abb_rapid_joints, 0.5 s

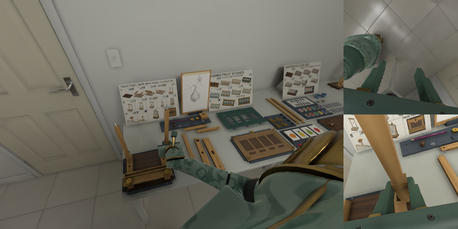R joints 3 22 -27 96 -11 -63 -95, 485 -285 144, 77 -28 -57, -37 -93 -4, 25. L joints 51 80 -49 118 122 -115 -6, 354 401 368, -1 0 -100, 98 18 -1, 54. Torso joints 469. Base. Head -35 42. Camera 98 -48 764, 61 -43 -67, -57 -82 0
T_ROB_R: MoveAbsJ [3.1,22.2,-26.8,96.2,-11.4,-63.1,-94.5], vmax, fine, tool0;
T_ROB_R: g_MoveTo 24.9;
T_ROB_L: MoveAbsJ [50.8,79.9,-48.9,118.1,122.4,-114.7,-6.2], vmax, fine, tool0;
T_ROB_L: g_MoveTo 54.2;
Set_torso [469.3];
Set_base [0.0,0.0,0.0];
Set_head [-35.0,42.0];

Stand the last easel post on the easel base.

T_ROB_R: MoveAbsJ [5.5,20.4,-28.9,89.4,-20.0,-59.8,-91.7], vmax, fine, tool0;
T_ROB_R: g_MoveTo 0.0;
T_ROB_L: MoveAbsJ [50.7,79.9,-48.8,118.1,122.4,-114.6,-6.2], vmax, fine, tool0;
Set_base [0.0,0.2,0.0];
Set_head [-34.9,42.0];
